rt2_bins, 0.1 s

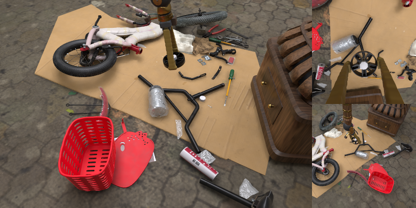R 723 -186 222, -24 7 -97, -9 -99 -5, 112. Camera 759 865 1033, 3 -67 -74, -100 -6 1

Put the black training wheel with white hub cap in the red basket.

0 138 144 130 127 127 130 80
